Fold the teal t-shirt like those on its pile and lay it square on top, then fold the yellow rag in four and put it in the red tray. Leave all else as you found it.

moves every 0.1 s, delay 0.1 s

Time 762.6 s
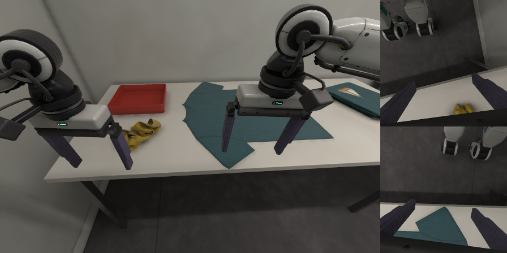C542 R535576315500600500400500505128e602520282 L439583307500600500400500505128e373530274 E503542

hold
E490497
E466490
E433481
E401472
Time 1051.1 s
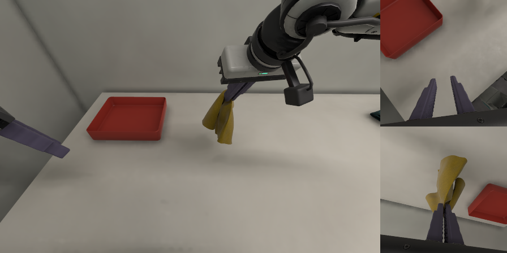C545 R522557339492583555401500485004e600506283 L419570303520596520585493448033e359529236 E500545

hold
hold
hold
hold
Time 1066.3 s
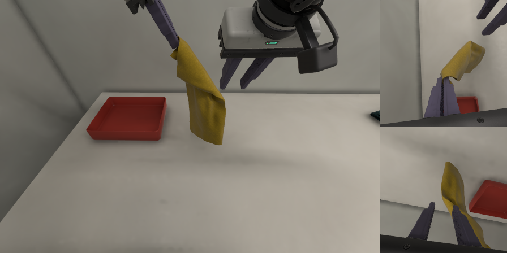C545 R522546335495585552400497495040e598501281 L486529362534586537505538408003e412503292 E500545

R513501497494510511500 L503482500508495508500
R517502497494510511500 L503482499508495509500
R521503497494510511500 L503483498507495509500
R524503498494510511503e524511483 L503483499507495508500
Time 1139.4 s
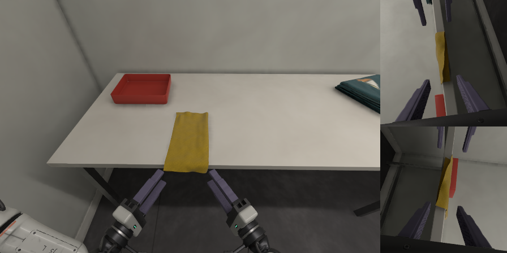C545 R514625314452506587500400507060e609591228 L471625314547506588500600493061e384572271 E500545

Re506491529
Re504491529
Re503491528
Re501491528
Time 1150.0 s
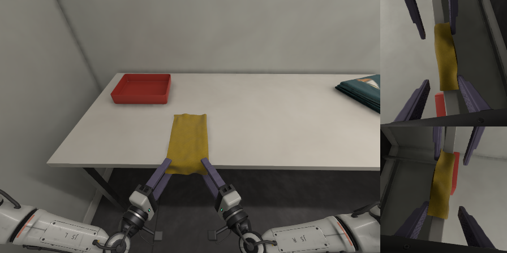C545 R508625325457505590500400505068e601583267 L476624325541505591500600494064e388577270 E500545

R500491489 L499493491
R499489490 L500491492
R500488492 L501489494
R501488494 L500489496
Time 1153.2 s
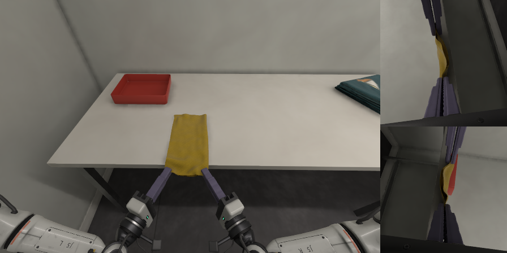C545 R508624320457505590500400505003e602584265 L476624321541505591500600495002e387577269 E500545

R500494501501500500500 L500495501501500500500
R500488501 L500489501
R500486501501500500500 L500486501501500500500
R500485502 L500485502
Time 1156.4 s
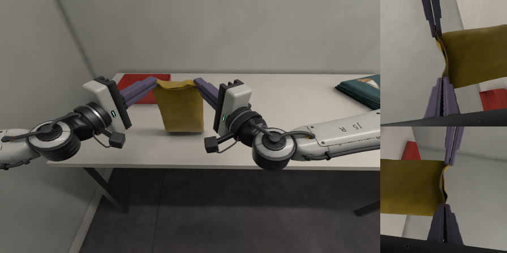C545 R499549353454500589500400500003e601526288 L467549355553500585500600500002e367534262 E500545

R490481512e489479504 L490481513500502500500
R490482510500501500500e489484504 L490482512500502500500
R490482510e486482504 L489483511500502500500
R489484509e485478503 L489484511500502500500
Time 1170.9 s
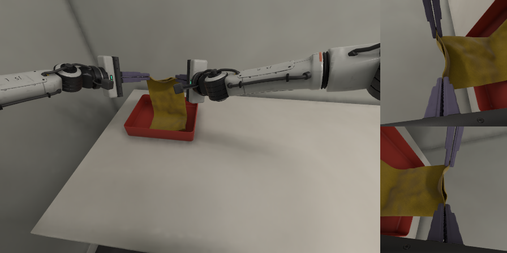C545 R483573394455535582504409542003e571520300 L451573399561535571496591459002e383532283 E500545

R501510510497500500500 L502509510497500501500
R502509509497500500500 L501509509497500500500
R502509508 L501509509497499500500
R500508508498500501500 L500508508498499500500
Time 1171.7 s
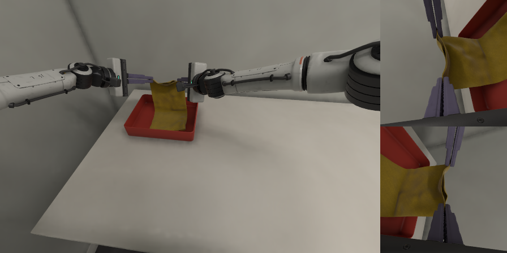C545 R483580401455540580505412547003e565522302 L452580406560541569495588452002e392535289 E500545

hold
R500500500
hold
hold
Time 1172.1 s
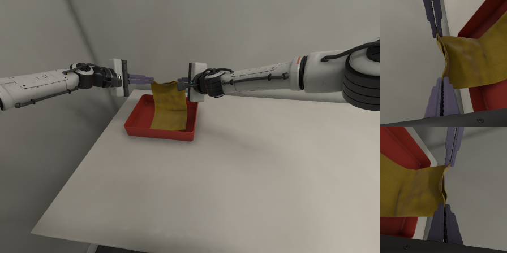C545 R484580402455541579505412548003e565522302 L452580406560541569495588452002e392535290 E500545

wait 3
R501503502499499500500 L501503501498500500500
R501506504498498501500 L501507503497500501500
R501508505498498502500 L501509504496500501500
R501509504498498501500 L501509503496499500500
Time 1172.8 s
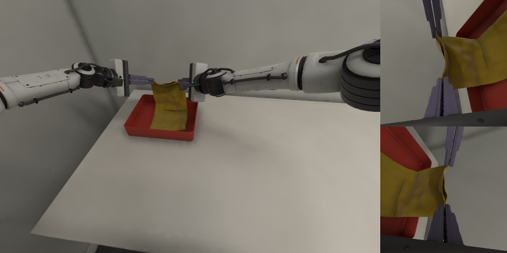C545 R484582403453542578505413550003e564524302 L452582407560544567495586449002e395535291 E500545

R501508503498498501500 L501509502496499500500
R501508502498497501500 L501509502496499501500
R501510502497497502500 L501510501495499501500
R501510502496498502500 L501510500494499501500
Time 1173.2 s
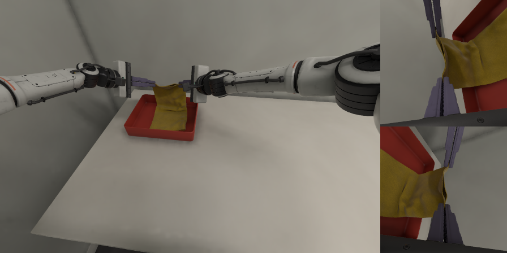C545 R485586404449543574505415553003e564526302 L453587408559548565495582443002e398535293 E500545

R500510500496498501500 L501510499494499501500
R501509498496498501500 L501509497493499500500
R501509496495498501500 L501508494493499500500
R501509493495498501500 L500508491493499501500
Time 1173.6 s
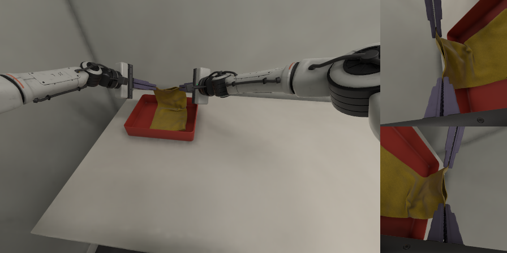C545 R485591403445548569504420559003e561525302 L453591406557556560495575434002e401534295 E500545

R500508490494498502500 L499509487492499501500
R501509488493498501500 L500508486492499501500
R501509486493498501500 L500508485492500501500
R500509486493498501500 L500508485492500500500
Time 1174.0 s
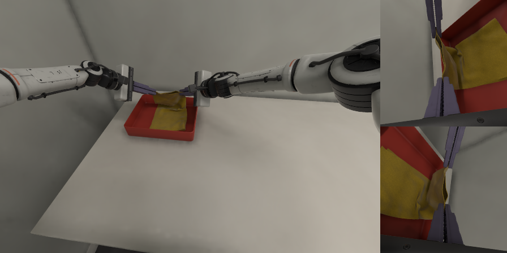C545 R485594399443552563504425566003e561523302 L453594401556562555495568427002e400530294 E500545

R500509488493499501500 L500509486492499500500
R500509488493499500500 L500509487492499501500
R500510488493499500500 L500508487493500501500
R500509488493499500500 L501509486493500501500
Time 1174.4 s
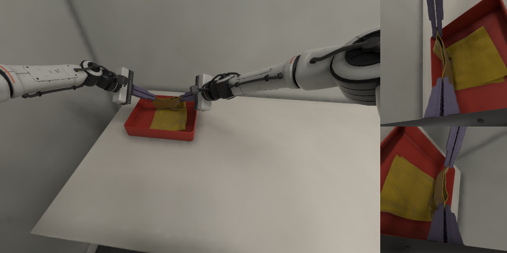C545 R485598394441558557504432573003e559519302 L453598395555568548496559420002e399528294 E500545

R500509488494499500500e500498500 L500508487493499500500
R500508489494499500500 L499508487493499500500
R501509489493499500500 L500509487493500500500
R500508489494499500500 L500509488494500501500e497503498
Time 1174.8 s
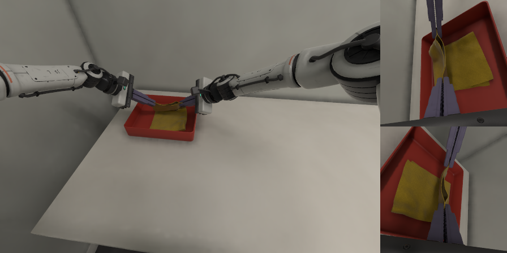C545 R485602388440563550503440580003e558518301 L453602389555573541497551414002e399526293 E500545

R500508489494500500500 L500508489494500501500
R500508489494500500500 L500508489494500500500
R500508491495500500500 L500508489495500500500
R500508491496500500500 L500508490496500500500
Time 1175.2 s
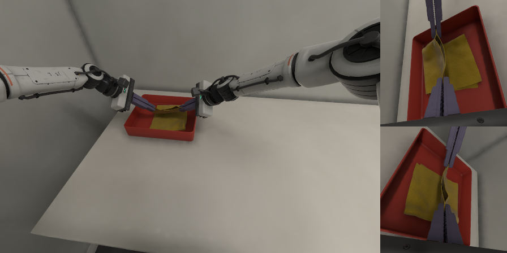C545 R485605384440567545503446584003e558518301 L453605384554576535496544410002e398527293 E500545

R499508491496500500500 L500507491496500500500
R500507492496500500500 L499507491496500500500
R500507492496501499500 L500507492496500500500
R500507493496501499500 L500507492496500500500e498505499
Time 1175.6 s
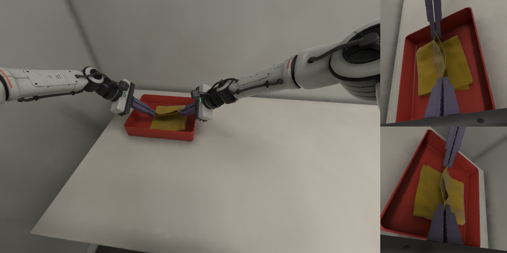C545 R485609380441570541503451587003e558518301 L453608380554578531497539408002e398528293 E500545

R499506494496500499500 L500507493497500500500e497505498
R499506494497500499500 L500506494498500500500e497503498
R500505495498501499500 L500506494498500500500e498503499
R500504495498501499500 L500505495498500500500e499503500
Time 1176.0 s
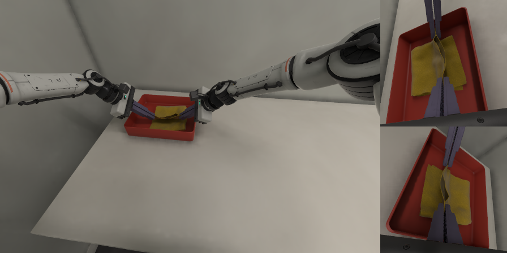C545 R485611378442572539503455589003e558518301 L453611378554579528497535406002e396529292 E500545

R500502497
hold
R500501500 L500500500
hold
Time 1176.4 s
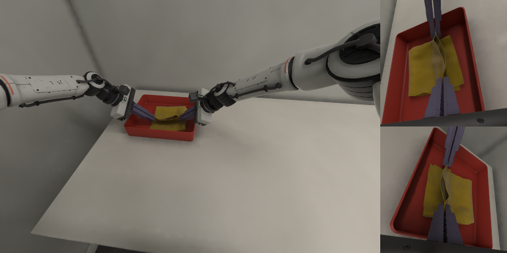C545 R485612377443573538503456590003e558518301 L453612377554579527497534406002e396530292 E500545

L500500499
R500502498499500500500 L500502498
R500504497498500499500 L500504497499500501500
R500506496497501498500 L500506496498500501500
R500507496497501498500 L501507495
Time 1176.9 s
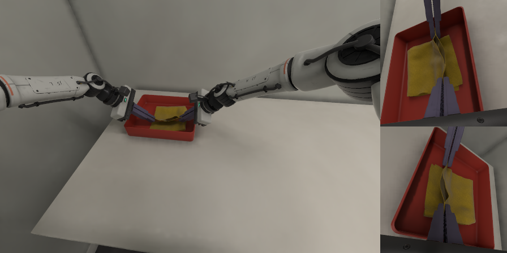C545 R485613376444574537503457590003e557519302 L453613376554580526496534406002e396530292 E500545

R501507496497501497500 L500508495499500501500
R501507496497501497500 L500507495498499501500
R500506496498501498500 L500506495
R500505497498501499515 L500505496499500500516
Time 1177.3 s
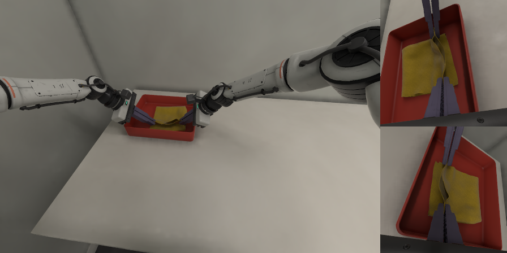C545 R485617374447578534503461592003e555519302 L454617374553581525497531405002e396531292 E500545

R500503498
L500501500
hold
hold
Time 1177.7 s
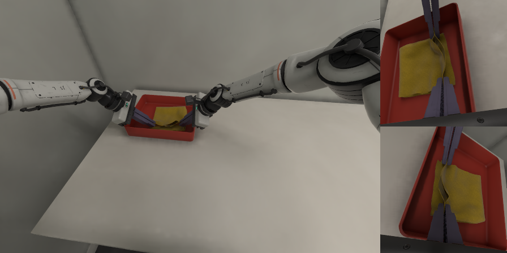C545 R485617374448578534504462593011e555519302 L453618373553581525497531405015e396531292 E500545

hold
hold
hold
R502496498e506497499 L498497499
R505493497e509495499 L495493497
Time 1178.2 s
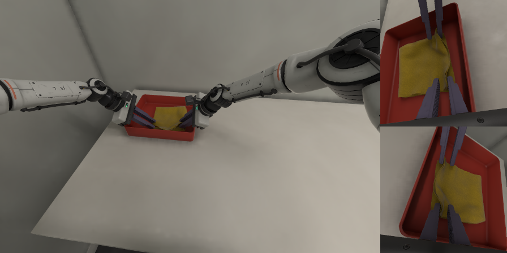C545 R486617373448578534503463593018e556519302 L453617373553581524497531405018e396531292 E500545

R506490496e510492498 L494490497
R506489495e510490497 L494489497
R507488495e511489497 L493489497e492497493
R509487495500500499503e512489496 L491488496e489496493
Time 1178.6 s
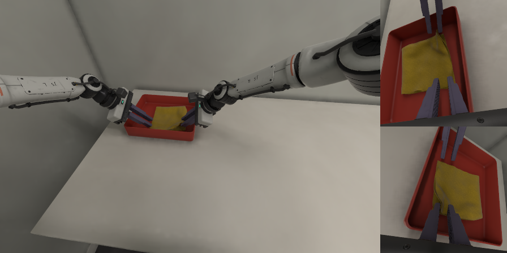C545 R489612371448578534504462593018e561515300 L450612372553581525497531405018e392528289 E500545

R509486495e512488495 L491486496e491494493
R510486494500500500506e511487495 L491485496500500500505
R510485493 L491485495
R511483493500500500517 L489484495500500500513
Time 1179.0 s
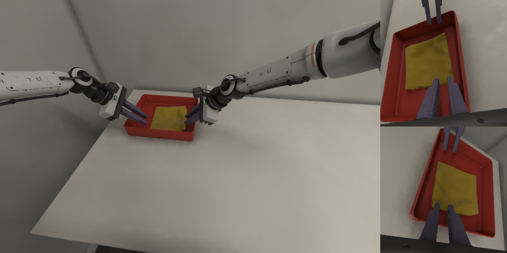C545 R493606369448578534504462592024e566509298 L446606370553581525497531405018e388525286 E500545

R509483492 L491483494
R508482491502500501516 L491482494501500500515
R508481490504500501500 L492482494503501500500
R508481490505500501518 L492481494505502499519
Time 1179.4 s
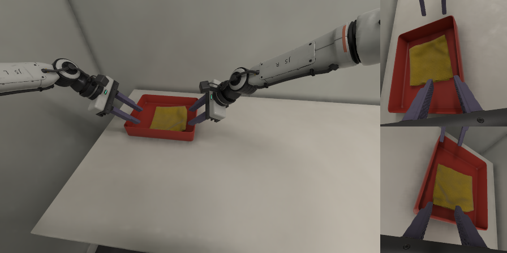C545 R497597365448577537504459591051e571501294 L442598367553581527496533406047e384521281 E500545

R507481490506500501500 L493480493507502499500
R507482490507500501516e516487488 L493481493507501499516
R506485492506500501500e515491490 L495485494505501499500
R504489494504500501500e510494493 L497490496504501499500
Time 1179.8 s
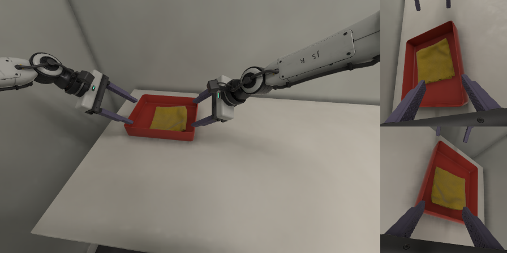C545 R500590361446572544505450587085e577495289 L439590364554577533495542409082e377519274 E500545

R503492495503500501500e508495494 L497492497503501499500e492504491
R502492494502500501512e509497494 L497492496503501500513e492505491
R503493494502500500500e511499495 L497492496503501500500
R503494495502500500500e513502496 L499492496503501499500
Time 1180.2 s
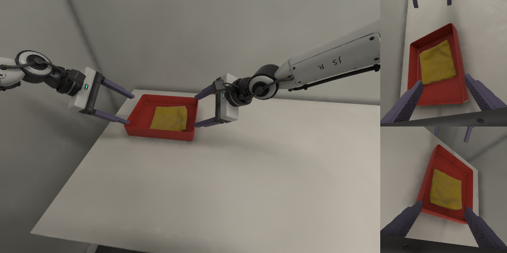C545 R501586358446570547505447585097e581493286 L438587363555575536494547412095e374520270 E500545

R503494495502500501500e517505496 L499493497
R503494495502500501500e520509497 L499493496502500500500
R504494495503501500510e521511497 L498493496503500500511
R504490493504501500500e526514494 L497491493504501500500
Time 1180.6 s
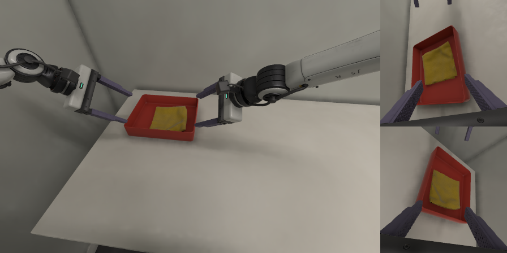C545 R503584356446567550506444582107e589496284 L437584361556573539494550414106e372519267 E500545

R505488490505500500509e530518492 L496488491505501500509
R507488489505500500500e530520491 L497486490505501499500
R507488490505500501507e526519491 L498488490504501499507
R505489491504500501500e519513491 L498489491504501500500
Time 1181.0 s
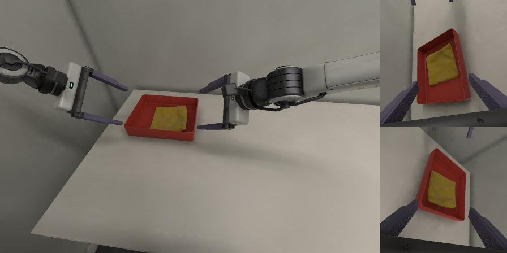C545 R505578352445563555507438578123e602504281 L436578357557570543493557418122e368520260 E500545

R505491491504500500505e513508492 L498490491504502500506
R504492492504500500500 L498492492504502499500
R503493493503500500500 L498493493503501499500
R502496496502500500500
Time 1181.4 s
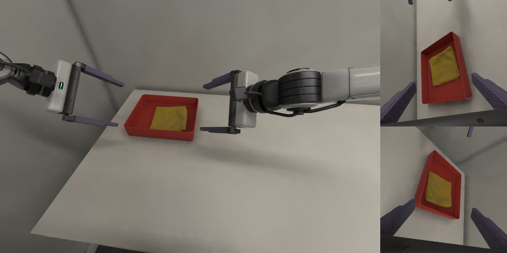C545 R507574348446560559507433574128e607507277 L435574353558567547492562422128e365521254 E500545

hold
L501500500500500500500
L500500500
hold
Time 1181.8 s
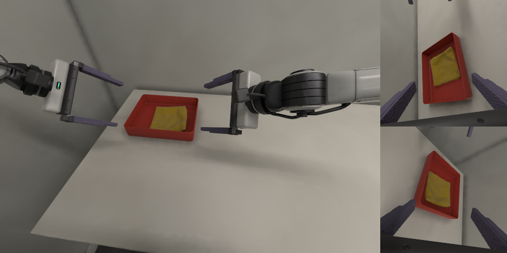C545 R507574348445559559507433574128e607507277 L435574353558567547492562422128e365521254 E500545

hold
hold
hold
hold
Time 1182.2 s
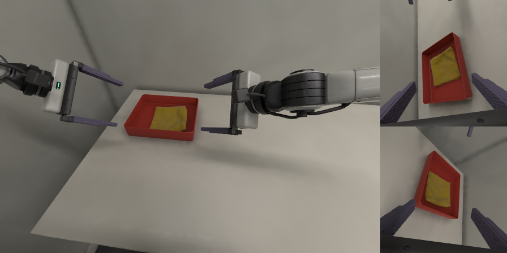C545 R507574348445559559507433574128e607507277 L435574353558567547492562422128e365521254 E500545

hold
hold
hold
hold
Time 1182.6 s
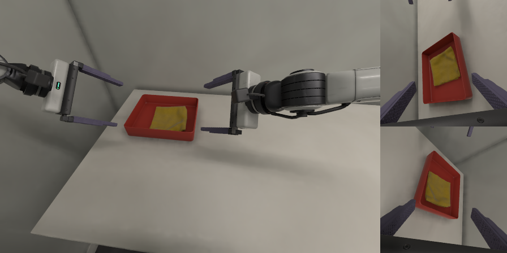C545 R507574348445559559507433574128e607507277 L435574353558567547492562422128e365521254 E500545

done
